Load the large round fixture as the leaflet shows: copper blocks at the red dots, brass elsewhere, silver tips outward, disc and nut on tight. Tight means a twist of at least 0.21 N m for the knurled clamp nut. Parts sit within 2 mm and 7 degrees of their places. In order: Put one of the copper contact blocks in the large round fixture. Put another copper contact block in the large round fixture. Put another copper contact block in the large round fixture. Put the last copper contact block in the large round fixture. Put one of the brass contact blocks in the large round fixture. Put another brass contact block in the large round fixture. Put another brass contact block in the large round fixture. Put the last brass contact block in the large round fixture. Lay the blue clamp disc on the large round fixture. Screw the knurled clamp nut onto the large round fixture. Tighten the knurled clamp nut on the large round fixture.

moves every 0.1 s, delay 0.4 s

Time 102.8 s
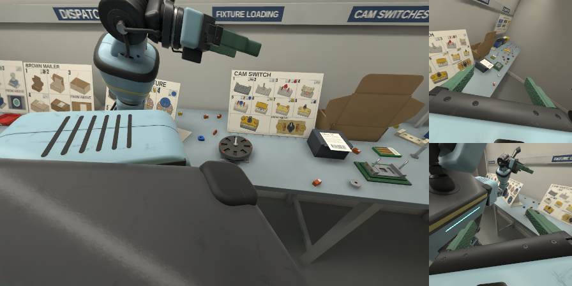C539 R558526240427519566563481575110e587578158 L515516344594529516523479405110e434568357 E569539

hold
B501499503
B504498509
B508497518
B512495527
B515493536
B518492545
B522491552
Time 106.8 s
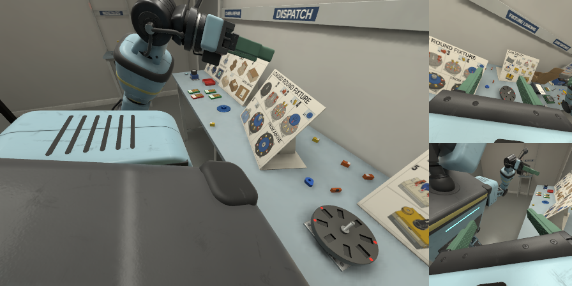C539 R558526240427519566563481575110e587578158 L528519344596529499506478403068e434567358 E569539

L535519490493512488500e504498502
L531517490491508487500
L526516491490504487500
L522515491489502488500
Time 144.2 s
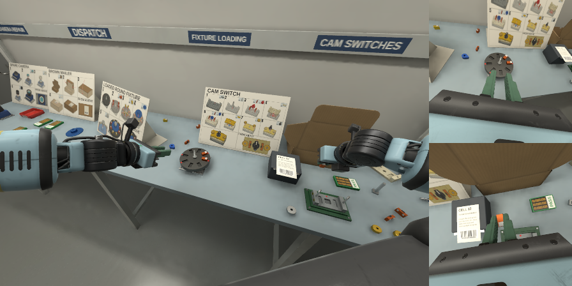C540 R601608352514581557597500476013e640550262 L455598355545557569584500446020e379534270 E488540

B518531500
B519532500
B520534500
B521535500
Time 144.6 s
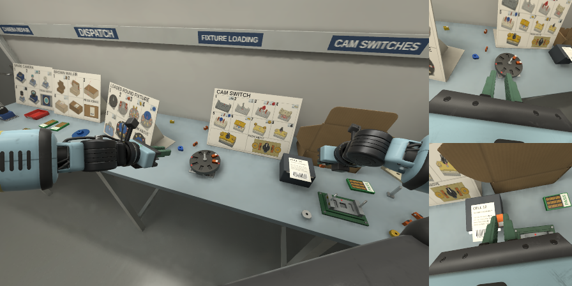C540 R601608352514581557597500476013e640550262 L455598355545557569584500446020e379534270 E488540

B522536500
B522537500
B522538500
B523538500
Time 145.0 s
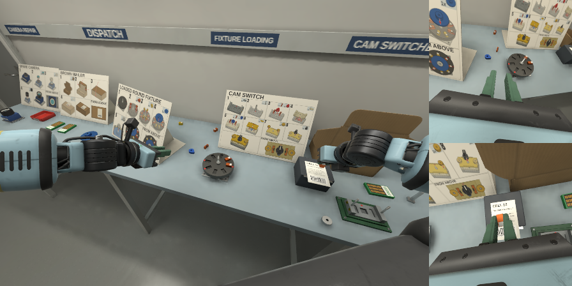C540 R601608352514581557597500476013e640550262 L455598355545557569584500446020e379534270 E488540

B523538500
B523539500
B523540500
B524540500
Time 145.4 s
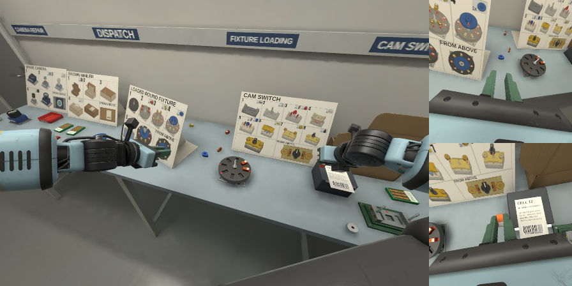C540 R601608352514581557597500476013e640550262 L455598355545557569584500446020e379534269 E488540

B524539500
B523539500
B523539500
B523538500
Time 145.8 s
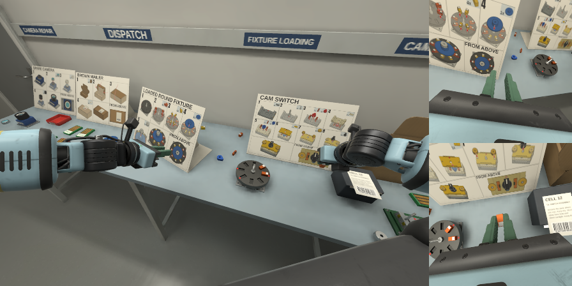C540 R601608352514581557597500476013e640550262 L455598355545557569584500446020e379534269 E488540

B522537500
B521536500
B521535500
B521535500
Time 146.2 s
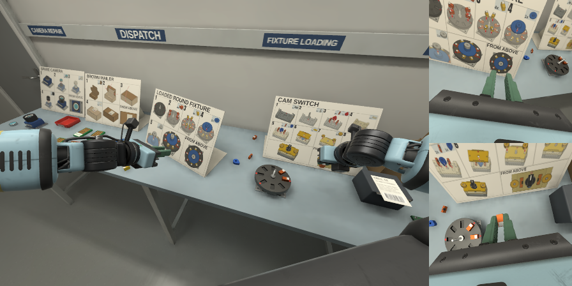C540 R601608352514581557597500476013e640550262 L455598355545557569584500446020e379534269 E488540

B520534500
B519532500
B518530500
B517528500
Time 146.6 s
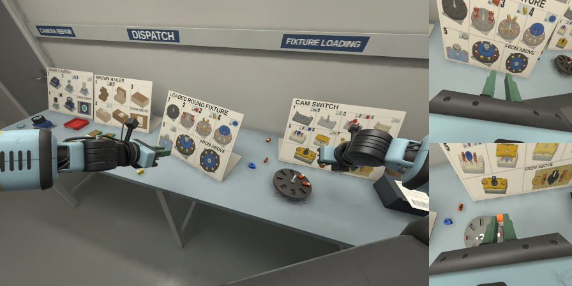C540 R601608352514581557597500476013e641550262 L455598355545557569584500446020e380534270 E488540

B515526500
B514525500
B514523500
B513521500
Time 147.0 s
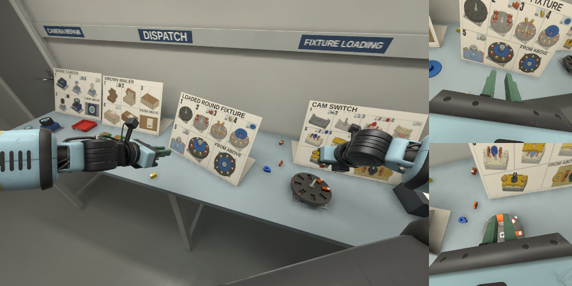C540 R601608352514581557597500476013e641550262 L455598355545557569584500446020e380534269 E488540

B511519500
B510517500
B509514500
B507512500
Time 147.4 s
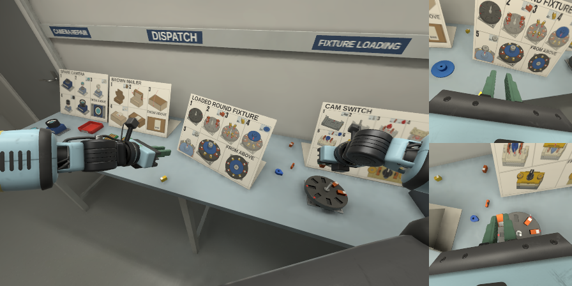C540 R601608352514581557597500476013e641550262 L455598355545557569584500446020e380534270 E488540

B505510500
B504507500
B503505500
hold
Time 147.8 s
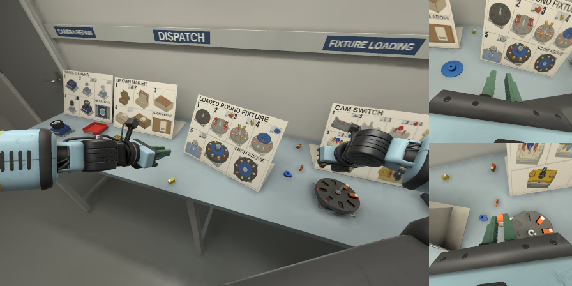C540 R601608352514581557597500476013e641550262 L455598355545557569584500446020e380534270 E488540

hold
hold
hold
hold
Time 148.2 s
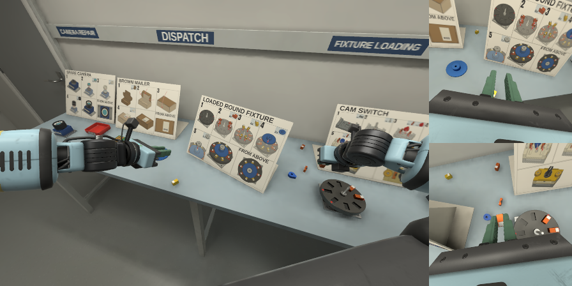C540 R601608352514581557597500476013e641550262 L455598355545557569584500446020e380534270 E488540

R500500500500501500500
R501501499500505500500
R501503498500510500500
R502504496501514499500
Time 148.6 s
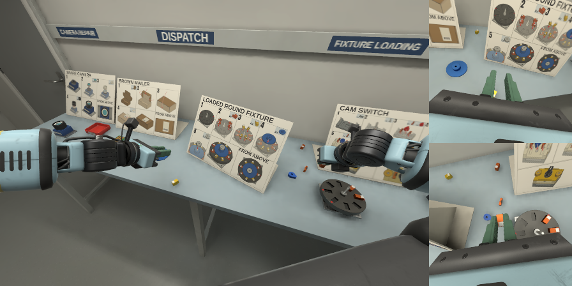C540 R601608352514581557597500476013e640550262 L455598355545557569584500446020e379534270 E488540

R502504496500517499500
R503505495499518500500
R502505495499518500500
R503505495499517500500
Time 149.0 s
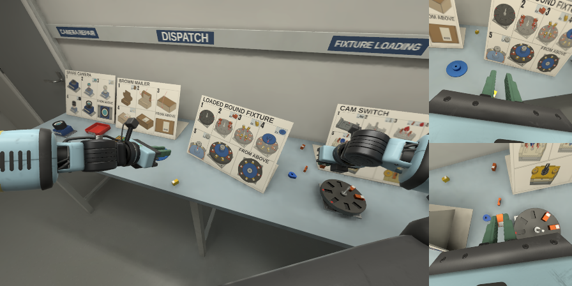C540 R601609352518581555595500468013e640551263 L455598355545557569584500446020e379534270 E488540

R503505495499517501500
R502506494499518501500
R502506494498518501500
R503505495498517501500
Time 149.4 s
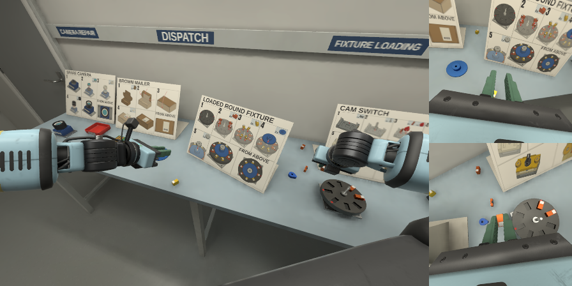C540 R602611349532582548583500444013e638552269 L455598355545557569584500446020e380534269 E488540

R503505495498517502500
R504506494499517502500
R503506494499517502500
R504506494498517502500
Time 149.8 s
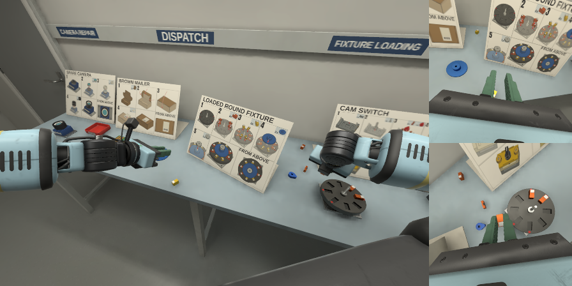C540 R603613347542583536565500424013e635554275 L455598355545557569584500446020e379534270 E488540

R504506495499517503500
R503505495499517503500e496499506
R503505494499518502500
R503505494500518502500
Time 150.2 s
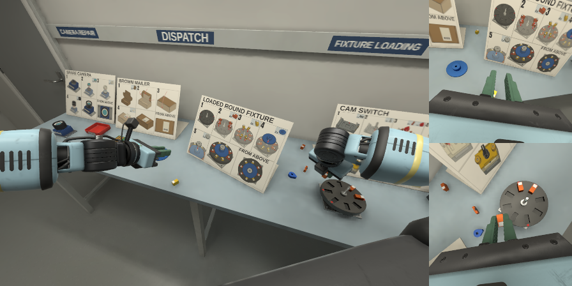C540 R605616344547585522543500410013e633556279 L455598355545557569584500446020e379534270 E488540

R504507494500517502500
R504506495500517502500
R504506495500517502500
R503506495500517501500
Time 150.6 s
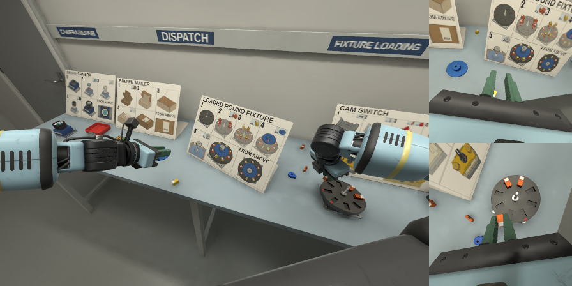C540 R606619342547588508517500401013e631556282 L455598356545557569584500446020e379534270 E488540

R503506495500517501500
R503505496500514501500
R502503497500510500500
R501501498500505500500
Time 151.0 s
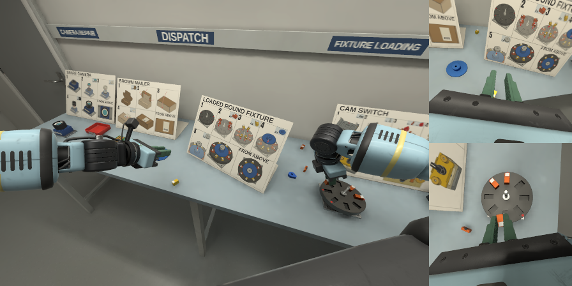C540 R608622340545589496491500400013e630557283 L455598355545557569584500446020e380534270 E488540

R500500499500502500500
hold
hold
R502507499501500500500
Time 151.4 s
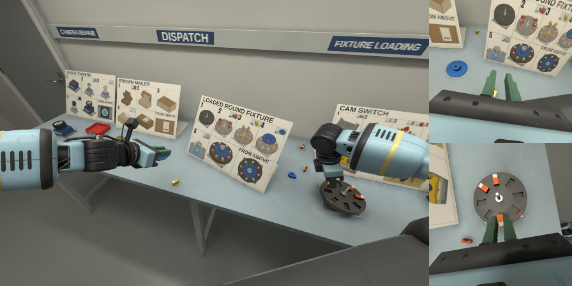C540 R609624338542590486470500405013e629559283 L455598355545557569584500446020e379534270 E488540

R503513498502500500500
R502512498
R500508500
R500506500
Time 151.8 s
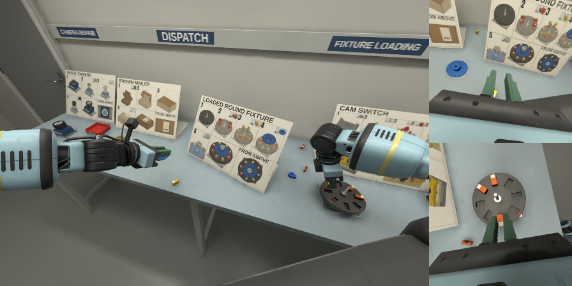C540 R609624338541590486468500405013e629559284 L455598355545557569584500446020e380534270 E488540

R500505500
R500505500
R500505500
R500503500
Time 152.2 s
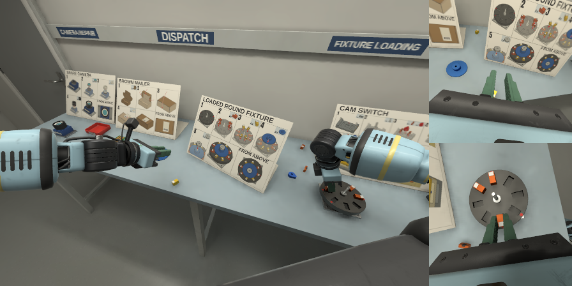C540 R610629337541590487468501405013e629560283 L455598355545557569584500446020e379534270 E488540

hold
hold
R500500500500500500510
R500500500500500500507
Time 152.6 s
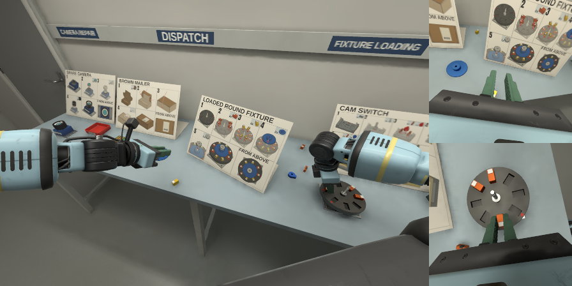C540 R610631337542590487468501405013e629561283 L455598355545557569584500446020e379534270 E488540

hold
hold
hold
hold
R500494500 L499497497502496499500
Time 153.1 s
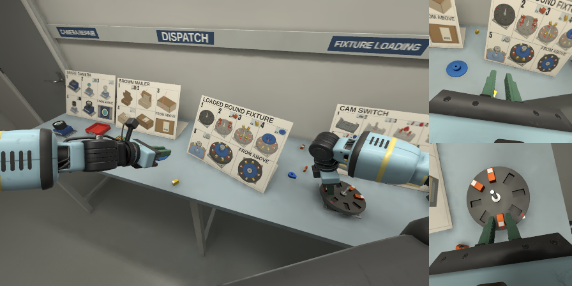C540 R610631337542590487468501405020e629561283 L455598355545557569584500446020e380534270 E488540

R501486502500499500500 L497493494503492498500
R504480512500497500500 L494489491503488498500
R508478523500495500524 L493485488504486498500
R511478536500491500500e491492514 L492482486502485499500
R513479544499487500500 L492479485500485500500
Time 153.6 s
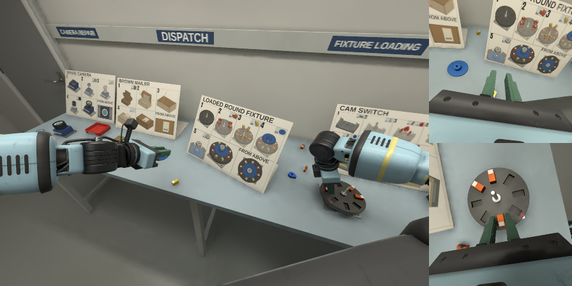C540 R610629337542590487468501405020e629560283 L455597354542555572586500449020e378536269 E488540

R511479546500484500500 L492477483498485501500
R507481543500482500500 L492478481496485501500
R504482540500481500500 L494482482497487501500
R501484537500481500500 L496488486498491501500
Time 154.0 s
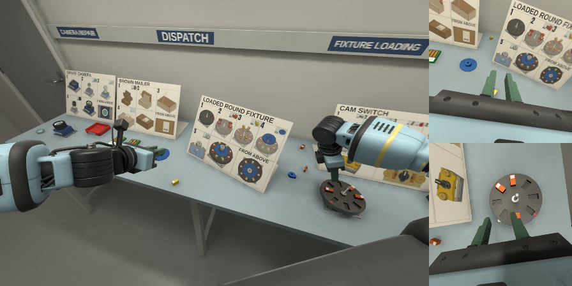C540 R614620349543590492478501402044e627558286 L451590349527552581595500469020e374540265 E488540

R499486536501481499500 L497494493498495500500
R497489535501482499500 L499498498
R497491534501482499500
R497493533501481498500
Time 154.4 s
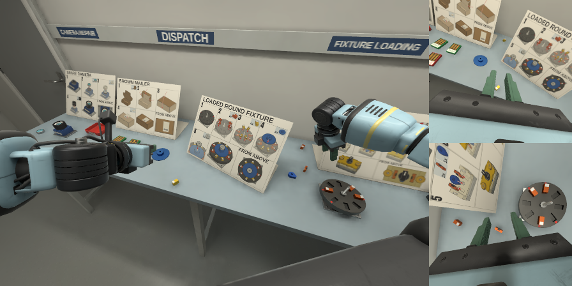C540 R617611368543590502505500400044e621556294 L448581341509556583599500489020e375534264 E488540

R498497533502481497500
R498501534502482497500e485498512
R499508533503483496500
R500514532504483494500
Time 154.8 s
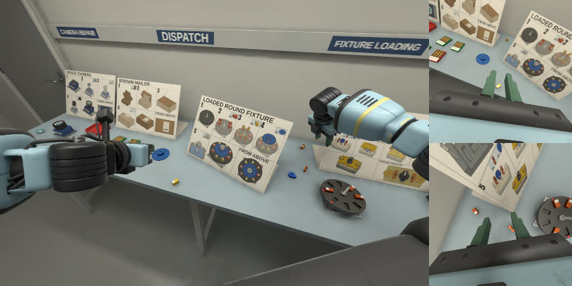C540 R617606383542589515533500406044e615555300 L448580340507557582600499492020e375533264 E488540

R501521527506484493500
R501528521508486492500
R502531516510489490500
R502531512512492489500
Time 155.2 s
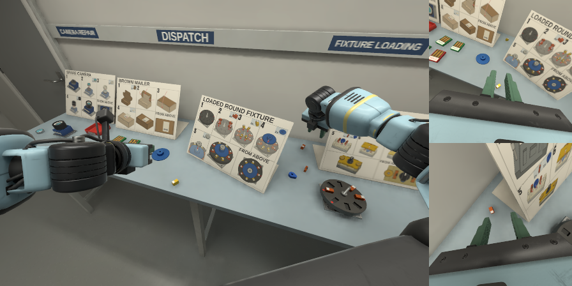C540 R616607397542586529557500418044e609554305 L448580339507557582600500492020e375533264 E488540

R501529507513496488500
R501526504513499488500
R501519502511501490500
R502512501509502493500
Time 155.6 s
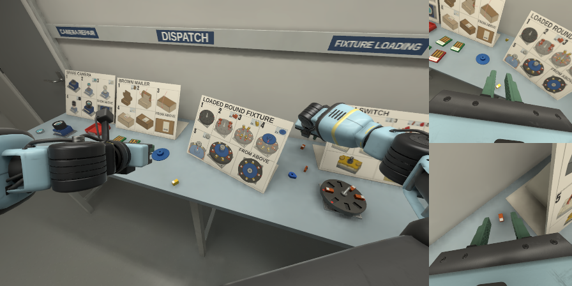C540 R617618406546575547571500430044e605560306 L448580339507557582600500491020e375533264 E488540

R500506500505501496500
hold
hold
L500500500
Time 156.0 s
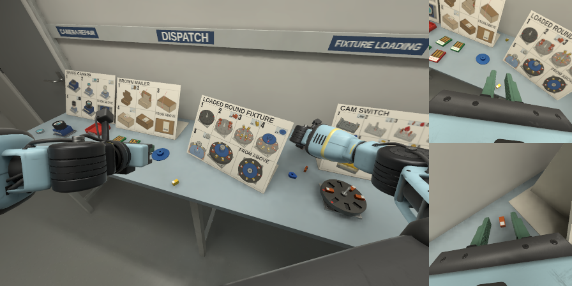C540 R618628408557557559572500431044e603568305 L448580339507557582600500491020e375533264 E488540

hold
hold
R501500500
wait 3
R504502504500501500483
R506505508501501501500
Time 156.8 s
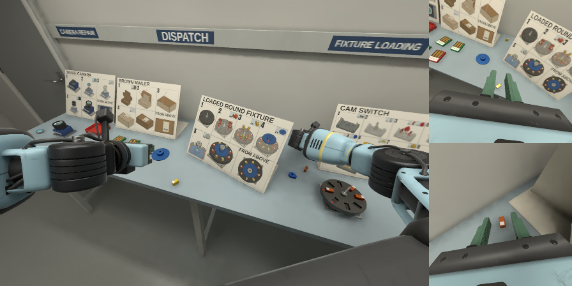C540 R618629408559554560572500430044e602570306 L448580340507557582600500491020e375533264 E488540

R505513508
R504518505
R502517503
R500511501
R500505500
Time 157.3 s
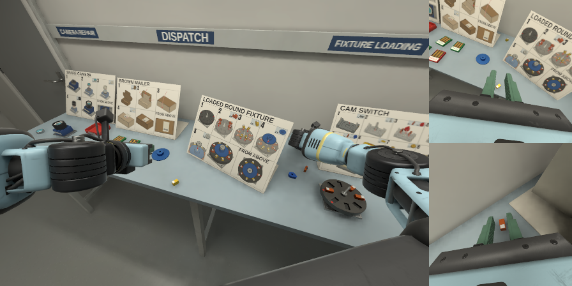C540 R620631410559554560571501430027e600571307 L448580340507557582600500491020e375533264 E488540

hold
hold
R500500500500500500473
hold
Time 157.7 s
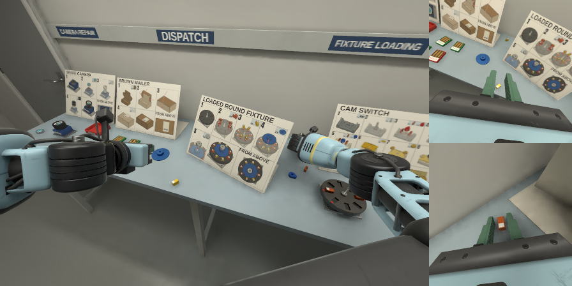C540 R621637411559554560571501430027e594576308 L448580339507557582600500491020e375533264 E488540

hold
hold
hold
hold
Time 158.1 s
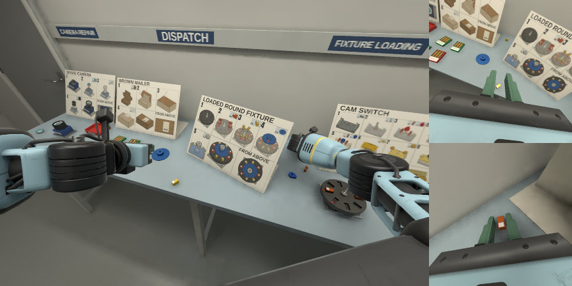C540 R621637411559554560571501430016e594576308 L448580340507557582600500491020e375533264 E488540

R500494500
R500485500
R499476500500498500500
R499469499500495500500e525477493
R499460496499491500500
R498454492498488501500
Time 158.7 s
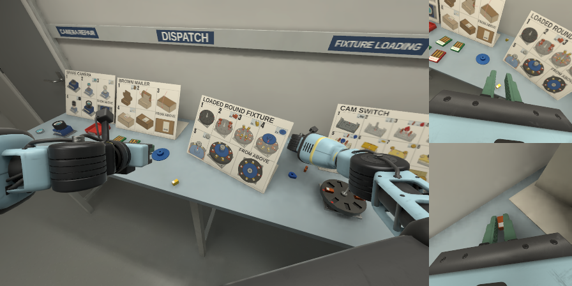C540 R621636411559554560571501430013e595575308 L448580339507557582600500491020e375533264 E488540

R496454488498485502500
R495453484497483502500
R494455480497482502500
R492458477497482502500
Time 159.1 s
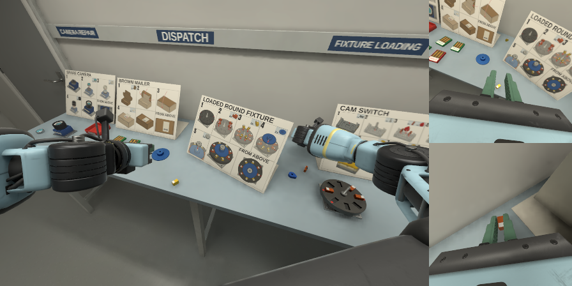C540 R620623410554554564576501435013e606566304 L448580340507556582600500491020e375533264 E488540

R490461473496482501500
R487462470496482501500
R484464466497482501500
R481467464497483501500
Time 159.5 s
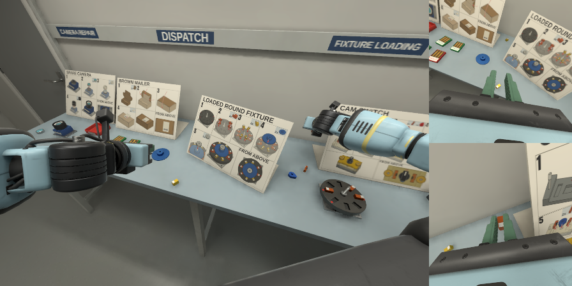C540 R618602403536558573590501455013e623555292 L448580340507557582600500491020e375533264 E488540

R477469464497484501500
R471472465498485501500
R465475468498487500500
R460479472499489500500
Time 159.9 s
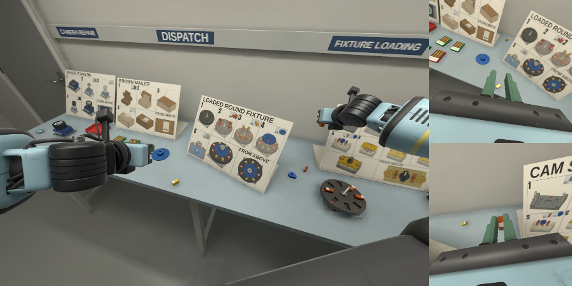C540 R613586390515562577598500481013e634549277 L448580340507557582600500491020e375533264 E488540

R456483476500490500500
R452488480500491500500
R449493483500493501500
R449498486501494501500e492495518
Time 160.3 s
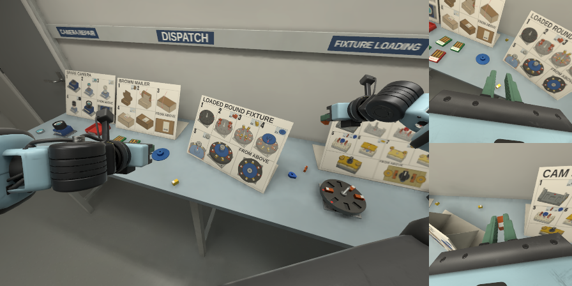C540 R600574374498564576600500502013e639547266 L448580340507557582600500491020e375533264 E488540

R449502489502495500500e489494523
R449506490502496500500
R450514491501497501500
R452516492502498501500
